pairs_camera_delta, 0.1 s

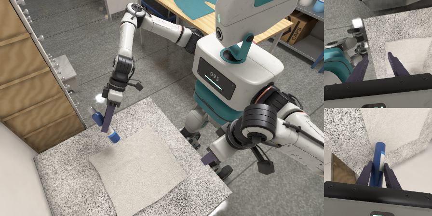R -228 74 804, -34 89 31, 21 39 -90, 37. L 163 146 629, -12 45 88, -82 46 -34, 64. Base. Camera 817, 0 -60 -80

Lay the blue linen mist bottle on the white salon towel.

R: position x=+38 y=+22 z=-8 rotation rx=-5.0 ry=+18.3 rz=-3.1 grip=-10 | L: position x=+0 y=+0 z=+0 | base forward=+0 left=+0 turn_left=+0.0
